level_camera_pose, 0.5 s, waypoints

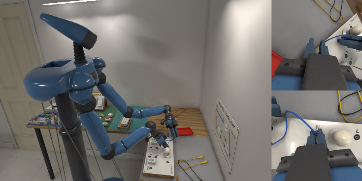R 178 835 988, 51 86 4, 8 0 -100, 10. L 260 817 1091, 19 68 -71, -82 -29 -50, 19. Base. Camera 888, -2 36 93, 100 6 0
R544709497551586504508500400010 L565704523519568429418471450019 B500500500

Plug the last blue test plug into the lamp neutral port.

R544709497551586503507500400000 L565704523520569430418472449019 B499501500
